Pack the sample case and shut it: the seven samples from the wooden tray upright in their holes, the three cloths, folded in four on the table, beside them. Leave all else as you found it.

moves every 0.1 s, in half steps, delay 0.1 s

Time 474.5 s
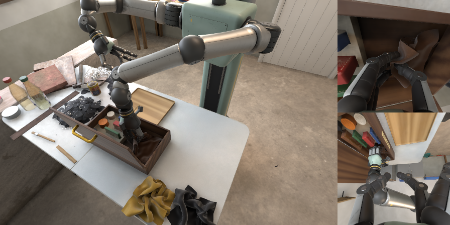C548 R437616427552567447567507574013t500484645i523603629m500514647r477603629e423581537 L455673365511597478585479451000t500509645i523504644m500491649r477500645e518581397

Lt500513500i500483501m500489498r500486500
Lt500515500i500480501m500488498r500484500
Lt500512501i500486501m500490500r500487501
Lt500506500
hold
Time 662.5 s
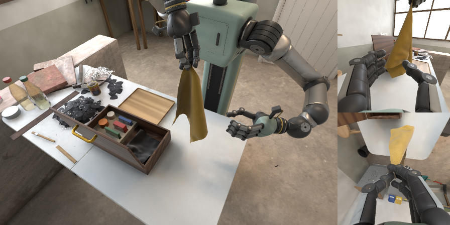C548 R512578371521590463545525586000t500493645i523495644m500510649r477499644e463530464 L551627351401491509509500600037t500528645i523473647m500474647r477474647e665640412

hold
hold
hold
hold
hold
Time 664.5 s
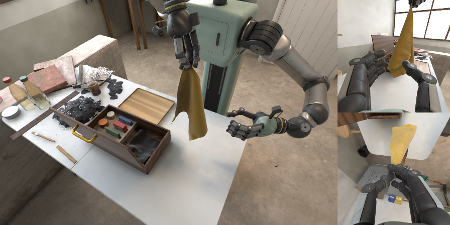C548 R512578371521590463545525586000t500493645i523495644m500510649r477499644e463530464 L551627351401491509509500600037t500528645i523473647m500474647r477474647e665640412

hold
hold
hold
hold
hold
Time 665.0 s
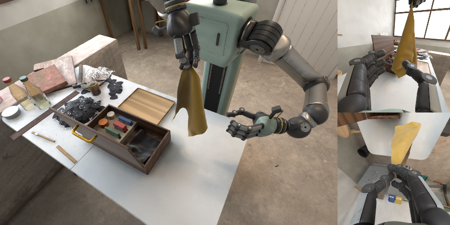C548 R512578371521590463545525586000t500493645i523495644m500510649r477499644e463530464 L551627351401491509509500600037t500528645i523473647m500474647r477474647e665640412

hold
hold
hold
hold
hold
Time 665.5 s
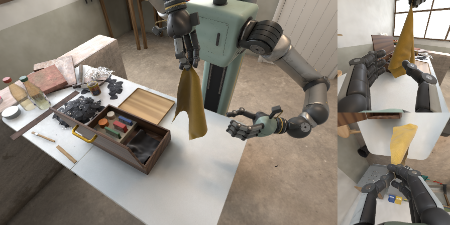C548 R512578371521590463545525586000t500493645i523495644m500510649r477499644e463530464 L551627351401491509509500600037t500528645i523473647m500474647r477474647e665640412

hold
hold
hold
hold
hold
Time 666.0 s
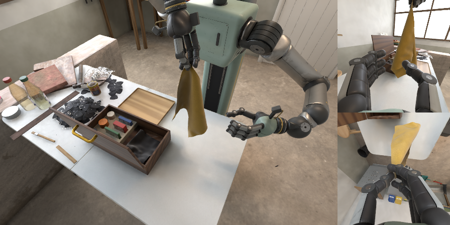C548 R512578371521590463545525586000t500493645i523495644m500510649r477499644e463530464 L551627351401491509509500600037t500528645i523473647m500474647r477474647e665640412

hold
hold
hold
hold
hold
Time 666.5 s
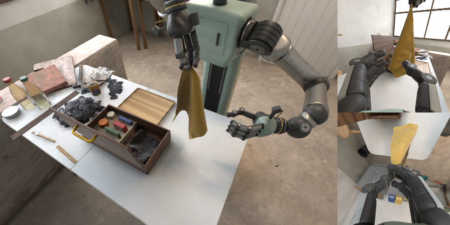C548 R512578371521590463545525586000t500493645i523495644m500510649r477499644e463530464 L551627351401491509509500600037t500528645i523473647m500474647r477474647e665640412

hold
hold
hold
hold
hold
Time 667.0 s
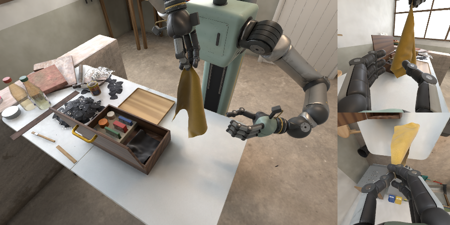C548 R512578371521590463545525586000t500493645i523495644m500510649r477499644e463530464 L551627351401491509509500600037t500528645i523473647m500474647r477474647e665640412

hold
hold
hold
hold
hold
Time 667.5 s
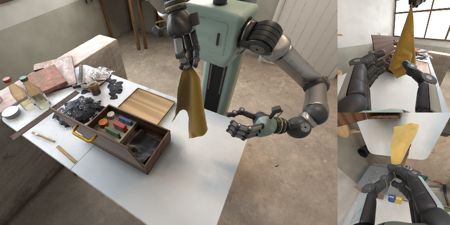C548 R512578371521590463545525586000t500493645i523495644m500510649r477499644e463530464 L551627351401491509509500600037t500528645i523473647m500474647r477474647e665640412

hold
hold
hold
hold
hold
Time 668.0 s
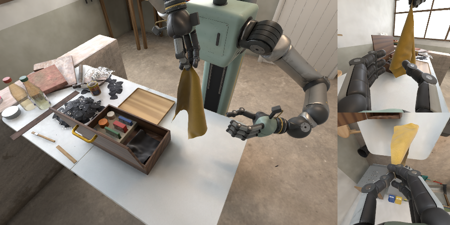C548 R512578371521590463545525586000t500493645i523495644m500510649r477499644e463530464 L551627351401491509509500600037t500528645i523473647m500474647r477474647e665640412

hold
hold
hold
hold
hold
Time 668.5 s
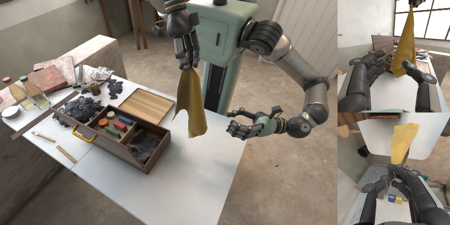C548 R512578371521590463545525586000t500493645i523495644m500510649r477499644e463530464 L551627351401491509509500600037t500528645i523473647m500474647r477474647e665640412

hold
hold
hold
hold
R499496504501506498500 L496498505t500498500i500501500r500501500
R496494505503512497500 L492496506m500501500
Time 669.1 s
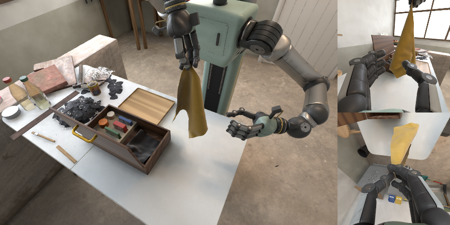C548 R512578371521590463545525586000t500493645i523495644m500510649r477499644e463530464 L551627351401491509509500600037t500528645i523473647m500474647r477474647e665640412

R494492505503518497500e509490505 L489496507501498498500
R494490505504524495500e514484510 L487496509
R494488506504526495500e510488507 L484496510
R493488504502526494500e508494502 L484494510498498499500
R491488503502528494500e511490505 L485496508
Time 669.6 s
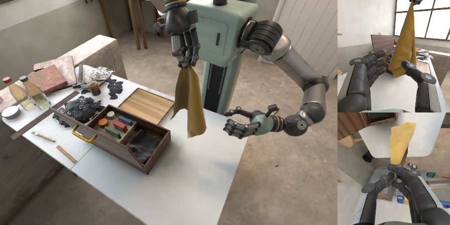C548 R510576371518591462560520577000t500493645i523495644m500510649r477499644e465528466 L548627353401492508508499600035t500527645i523474647m500474647r477474647e664641412

R493490504504526493500e517486507 L485496508501498498500
R494488505504526493500e515488505 L484494510
R493488504504526495500e513492500 L486494510
R493490504504526495500e514490502 L485496508498498499500
R493490504504526495500e517486507 L485496508
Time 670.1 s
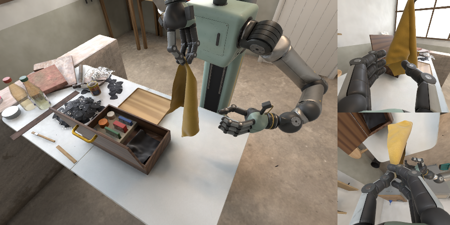C548 R508574371513591461579514560000t500493645i523495644m500510649r477499644e468525467 L544626355400493507507499600034t500527645i523474647m500474647r477474647e663642411

R493488504504526495500e515490505 L484496510501498498500
R493488504502526494500e513494500 L486496510501498498500
R493490504502526494500e516492503 L486496510
R493490504504526495500e522488504 L485496508e505492491
R494488505504526493500e521490500 L485494508499498498500
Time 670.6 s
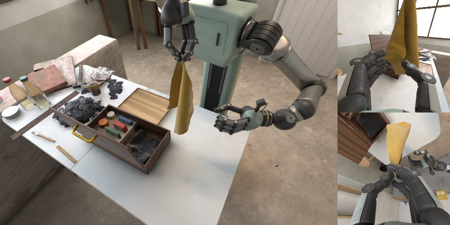C548 R506571372508592461592508538000t500493645i523495644m500510649r477499644e472522469 L540625356400494505505500600034t500527645i523474647m500474647r477474647e662643411

R494488505504526493500 L484496510
R492490506504526495500e519492499 L484496510500498500500e485518500
R493488504504526495500e522488503 L485496508500498500500e472536504
R493488504504526495500e523490501 L486494510501498498500e460548507
R493490504504526495500e523492501 L486496510e452554506
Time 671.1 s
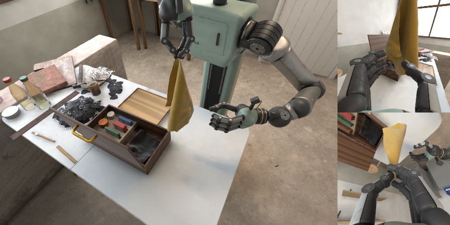C548 R504568372504593463599502515000t500493645i523495644m500510649r477499644e477519470 L536625358400495503503500600034t500527645i523474647m500474647r477474647e660645410

R493490504502526494500e525492501 L485496508e453548504
R493488504502524494500e521494498 L485496508499498498500e460536500
R494490505502520494500 L487496509e469526499
R497494503503516497500 L491496508e477518499
R497496503
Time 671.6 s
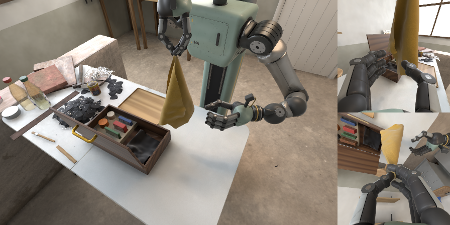C548 R502566372500594465600497492000t500493645i523495644m500510649r477499644e482517470 L532624359400497502502500600034t500527645i523474647m500474647r477475647e648656411

R499498502500502500500
R501498504
hold
hold
hold
